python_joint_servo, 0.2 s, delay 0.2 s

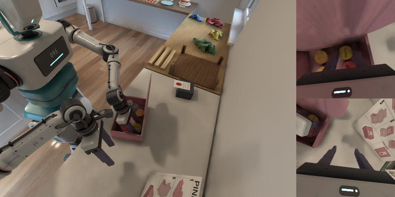R joints 79 62 -69 116 69 -94 28, 495 -315 146, 36 -12 -93, 33 -91 24, 76. L joints 80 -11 -92 61 58 -78 74, 563 -115 28, 41 -1 -91, -2 -100 0, 55. Torso joints 361. Base. Camera 636 -482 740, -5 64 -77, 98 16 8
right.servo_j([1.384, 1.083, -1.211, 2.023, 1.210, -1.647, 0.491])
right.gripper.move(0.076)
left.servo_j([1.397, -0.184, -1.606, 1.061, 1.019, -1.356, 1.296])
left.gripper.move(0.055)
torso.move(0.361)
base.move(0.000, 0.000, 0.000)

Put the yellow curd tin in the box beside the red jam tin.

left.servo_j([1.393, -0.185, -1.608, 1.060, 1.015, -1.354, 1.297])
left.gripper.move(0.066)
